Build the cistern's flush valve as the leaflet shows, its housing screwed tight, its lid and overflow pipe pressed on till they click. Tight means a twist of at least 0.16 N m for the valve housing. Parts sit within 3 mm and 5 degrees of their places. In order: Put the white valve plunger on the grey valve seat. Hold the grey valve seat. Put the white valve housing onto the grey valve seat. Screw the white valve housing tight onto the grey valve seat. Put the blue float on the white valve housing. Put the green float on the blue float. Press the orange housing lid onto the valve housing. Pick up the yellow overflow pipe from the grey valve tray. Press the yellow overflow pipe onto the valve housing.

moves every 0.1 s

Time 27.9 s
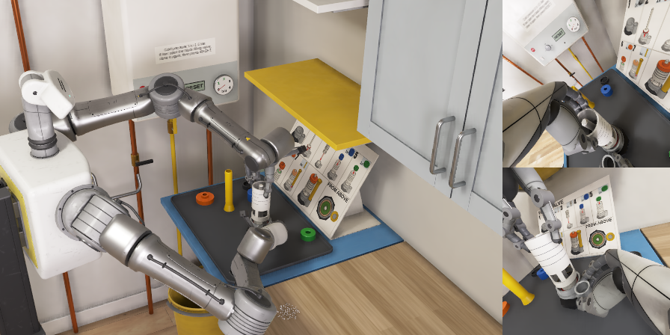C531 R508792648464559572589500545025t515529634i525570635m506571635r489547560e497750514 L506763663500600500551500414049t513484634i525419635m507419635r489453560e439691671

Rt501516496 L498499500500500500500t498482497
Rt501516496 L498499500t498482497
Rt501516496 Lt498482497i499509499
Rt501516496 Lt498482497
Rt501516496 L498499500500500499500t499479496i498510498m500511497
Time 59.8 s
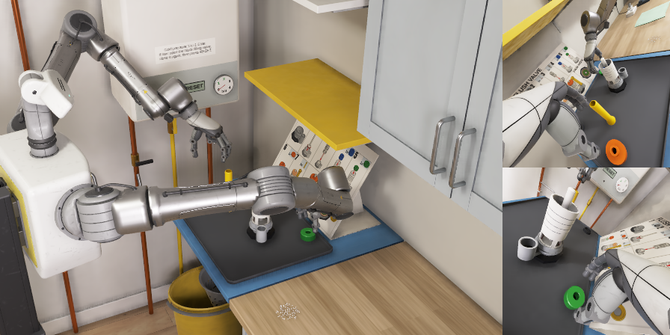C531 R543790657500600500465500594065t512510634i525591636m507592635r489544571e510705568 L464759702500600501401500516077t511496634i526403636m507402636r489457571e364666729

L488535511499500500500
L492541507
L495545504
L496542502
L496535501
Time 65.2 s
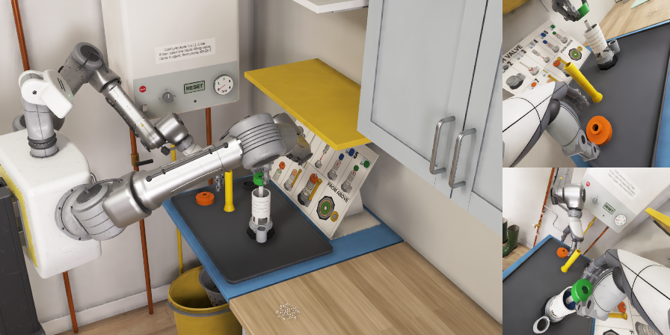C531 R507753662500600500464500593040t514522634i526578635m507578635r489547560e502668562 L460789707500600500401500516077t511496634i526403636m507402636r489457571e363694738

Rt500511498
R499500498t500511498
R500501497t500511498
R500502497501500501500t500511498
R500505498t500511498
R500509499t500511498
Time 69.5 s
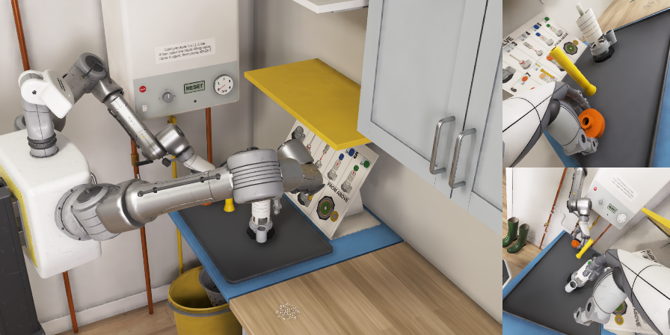C531 R513753628500600501465499594065t512510634i526591636m507592636r489543571e501671529 L460799707500600500401500516053t513485634i526416635m507416635r489454560e365703739

L501455498500503500500t501477496
L501445497500504500500t501477496
L501444496500504501500t501477496e507437482
L503444496500504501500t501477496e507437478
L505445496500504500500t501477496e505445477
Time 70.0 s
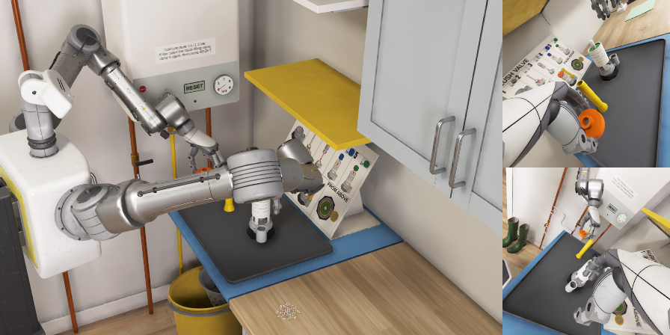C531 R513753628500600501465499594065t512510634i526591636m507592636r489543571e501671529 L462772706501600500403501523053t513485634i526416635m507416635r489454560e364675733

R499499500 L508453491500503500500t501477496e507459480
L513461485500503501500t501478496e512472484
L520472478500504501500t500478496e523482485
L527482472500505501500t500477496e533487484
L533490466500504500500t500477496e541494483
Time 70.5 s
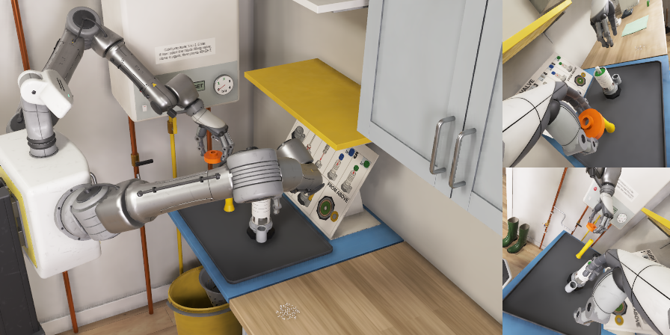C531 R512753628500600500465499594065t512510634i526591636m507592636r489543571e501671529 L471754697500600499405500530053t513485634i526416635m507416635r489454560e372661724

L537496462501504500500t500477496e545499482
L537499461501504500500t500477496e546502480
L537499461500503499500t500477496e545504478
L537499461500503499500t500477496e543506477
L537499462500504499500t500477496e542509476
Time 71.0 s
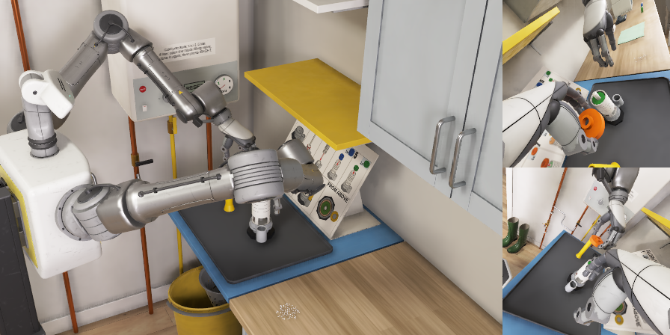C531 R513753628500600501465499594065t512510634i526591636m507592636r489543571e501671529 L492753676499600500407499536053t513485634i526416635m507416635r489454560e395661713

L533499467500504499500t500477496e536510478
L527499473500503499500t500477496e529511482
L518499481t500477496
L510499488t500477496
L504498494t500477496
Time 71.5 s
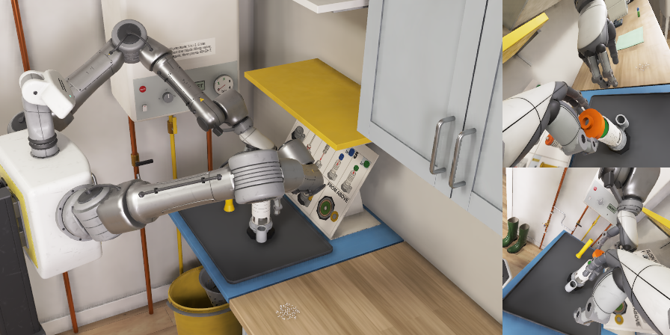C531 R513753628500600501465499594065t512510634i526591636m507592636r489543571e501671529 L506753663499600500409499540053t513485634i526416635m507416635r489454560e409664704

L501499498500501499500t500477496
Lt500477496
Lt500477496
Lt500477496i498512498
Lt500477496
Lt500477496
Lt500477496
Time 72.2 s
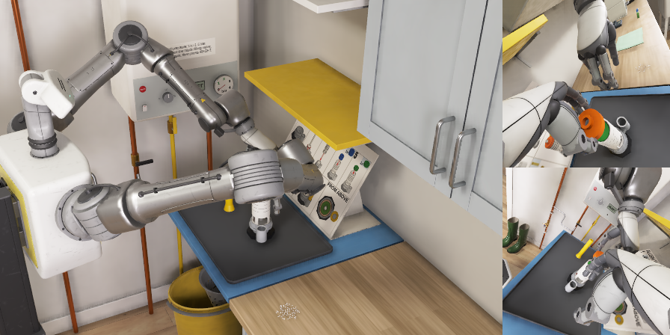C531 R513753628500600501465499594065t512510634i526591636m507592636r489543571e501671529 L507753662500600500409500541053t513485634i526416635m507416635r489454560e410665703

L497499501t500477497m501511498
Lt500477497
Lt500477496
Lt500477496i498511499
Lt499478496
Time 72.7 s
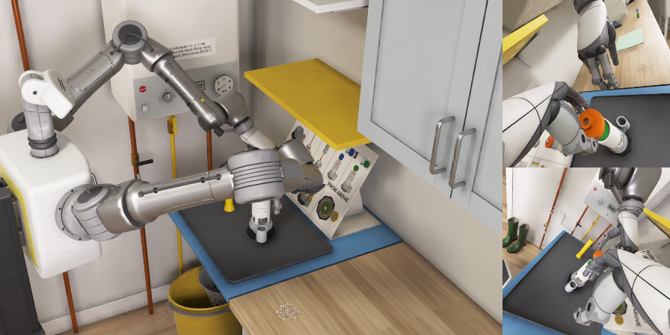C531 R513753628500600501465499594065t512510634i526591636m507592636r489543571e501671529 L507753662500600500409500541053t513486634i526416635m508416636r489454560e409664704

Lt499478497
L498500500t499479497
L498502499t499479497i499510499m500510498
L498506498500500501500t499480497
L498510499t499480497
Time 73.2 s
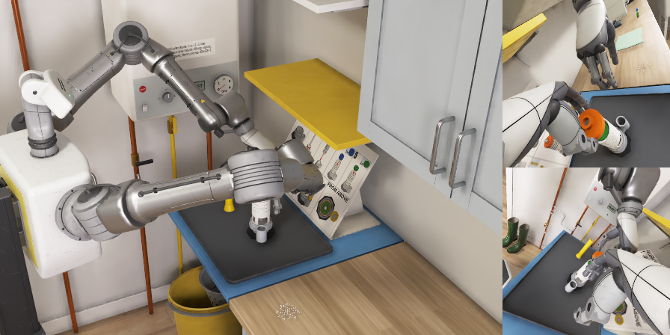C531 R513753628500600501465499594065t512510634i526591636m507592636r489543571e501671529 L507754662499600500409499541054t513486634i526416636m508416636r489454560e410665703

L498514500t499480497
L498516500t499481497e507507497
L498515499t499481497i498509498m500509498
L498513500t499482497
L498511500t499482497
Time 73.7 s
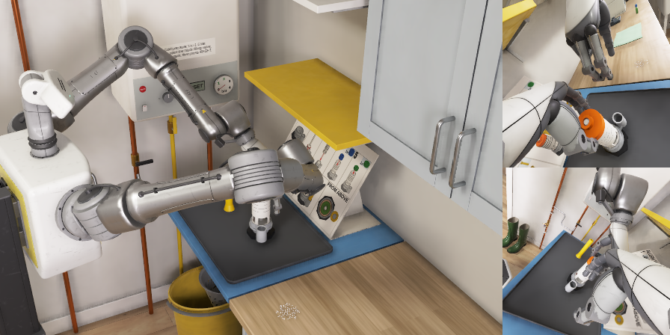C531 R513753628500600501465499594065t512510634i526591636m507592636r489543571e501671529 L507762662499600500409499541054t513486634i525416635m508416636r489454560e413668703

L498509500t499479497i499510499m499510498
L497507500t500477497i499511499m499511498
L498503500t500476496m500511497
L498502500t500476496
Lt499478496
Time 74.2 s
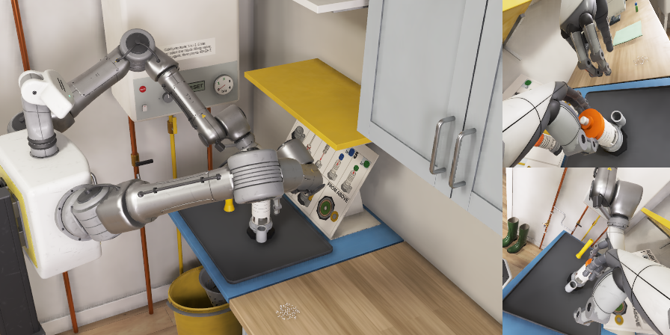C531 R513753628500600501465499594065t512510634i526591636m507592636r489543571e501671529 L507765662499600500409499541053t513486634i526416635m507417636r489454560e414670703

Lt499478497m500510498
Lt499478497
Lt499478497
L497503500t499478497
L497505500t499478497i499510499
L497507500t499478497
L497509500t499478497
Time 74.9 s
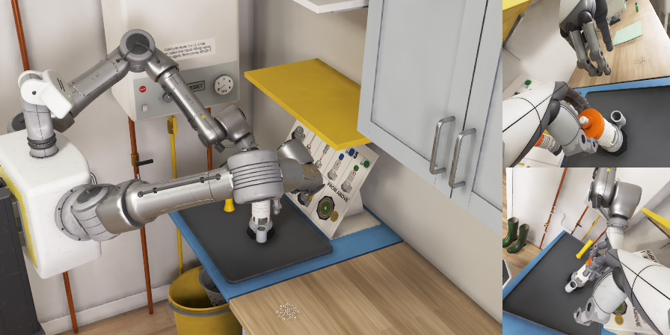C531 R512753628500600501465499594065t512510634i526591636m507592636r489543571e501671529 L507766662500600500409499541053t513486634i526417635m507417636r489454560e414671703

L498509500t499478497
Lt499479497
L497505500t499478496
L497501500t500478496e501499498
L497496500t500477496e500496497
